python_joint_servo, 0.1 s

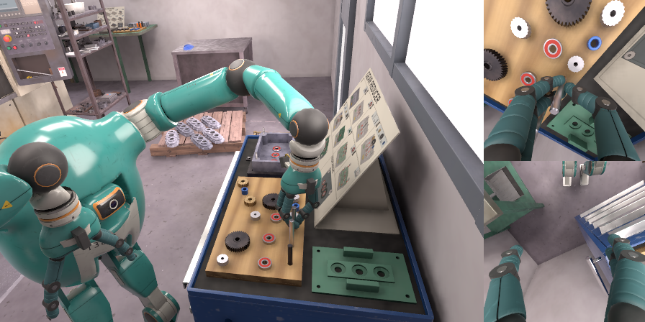R joints 109 68 -55 122 114 -103 -6, 367 -149 1073, 0 0 -100, 0 100 0, 126, tips 0 -75 146, 12 74 147, -12 74 147. L joints 125 62 -102 75 -59 85 91, 566 228 1014, -8 -7 -99, 53 84 -10, 0, tips 0 8 144, 12 -7 147, -12 -5 145. Torso joints 437. Base. Camera 842 -281 1534, -54 66 -52, 80 59 -8
right.servo_j([1.905, 1.184, -0.958, 2.134, 1.986, -1.799, -0.108])
right.gripper.move(0.126)
right.move_thumb(0.000, -0.075, 0.146)
right.move_index(0.012, 0.074, 0.147)
right.move_middle(-0.012, 0.074, 0.147)
left.servo_j([2.174, 1.075, -1.778, 1.300, -1.033, 1.491, 1.594])
left.gripper.move(0.000)
left.move_thumb(0.000, 0.008, 0.144)
left.move_index(0.012, -0.007, 0.147)
left.move_middle(-0.012, -0.005, 0.145)
torso.move(0.437)
base.move(0.000, 0.000, 0.000)

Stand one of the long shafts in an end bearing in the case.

right.servo_j([1.906, 1.183, -0.958, 2.135, 1.986, -1.799, -0.106])
left.servo_j([2.217, 1.110, -1.764, 1.305, -1.022, 1.548, 1.589])
left.move_thumb(0.000, 0.006, 0.144)
left.move_index(0.012, -0.004, 0.146)
left.move_middle(-0.012, -0.006, 0.146)
